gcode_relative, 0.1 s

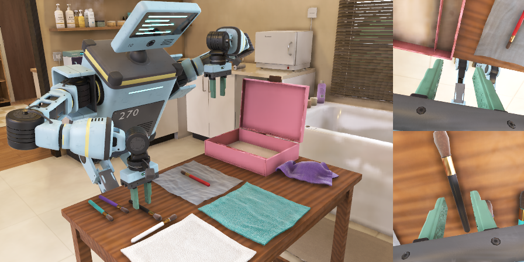R 478 -266 752, -1 0 -100, -1 -100 0, 35. L 387 199 1011, -1 0 -100, -2 -100 0, 44. Base. Camera 1265 -785 1287, -68 66 -31, 70 71 -3

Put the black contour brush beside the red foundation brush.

T1 G91 G1 X-0.7 Y-0.2 Z-6.2
